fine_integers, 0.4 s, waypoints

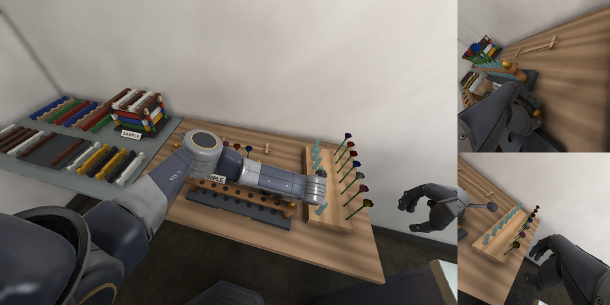R 393 -341 226, 0 0 -100, 100 -1 0, 33, tips 15 23 124, 24 70 125, 6 70 125, -10 40 66, -22 39 60. L 489 -43 20, 0 0 -100, -64 -76 0, 14, tips 15 -30 125, 24 -58 126, 6 -59 126, -10 -40 66, -21 -39 59. Base. Camera 110 20 630, 66 19 -73, 27 -96 0
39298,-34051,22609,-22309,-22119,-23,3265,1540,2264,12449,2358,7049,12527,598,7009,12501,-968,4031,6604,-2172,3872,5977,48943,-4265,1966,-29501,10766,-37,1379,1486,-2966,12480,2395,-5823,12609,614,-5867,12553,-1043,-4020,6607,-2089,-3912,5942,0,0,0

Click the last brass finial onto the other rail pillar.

39273,-34113,22566,-22241,-22242,-1,3362,1550,2202,12445,2401,7103,12571,595,6980,12531,-972,3946,6546,-2157,3868,5982,49009,-4170,3553,-29511,10843,68,0,1588,-4428,12082,2292,-5228,12389,615,-5460,12359,-1037,-4012,6130,-2066,-3967,5537,-31,-28,-2
